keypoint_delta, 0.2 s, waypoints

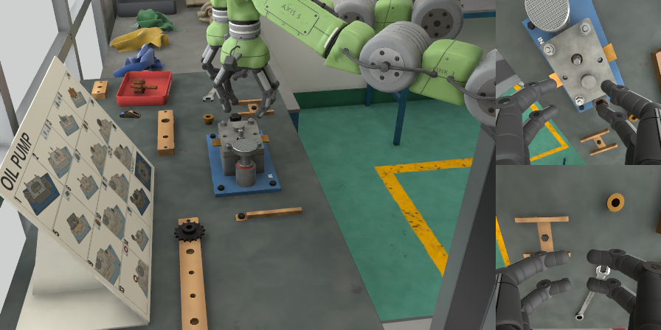R -57 521 1212, 1 100 0, -99 1 -13, 18, tips 18 -17 131, 18 17 130, -18 17 130, -18 -17 130. L -10 478 972, 0 100 1, -93 0 37, 52, tips 19 34 147, 18 -34 147, -18 -34 147, -18 34 147. Base. Camera 606, -1 54 84, 100 2 0

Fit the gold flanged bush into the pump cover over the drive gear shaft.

R475516459504500501495500499t500500500i500499500m500499500r500501500 L482499456493500487508500507t500500500i500499500m500499500r500501500 B500500500
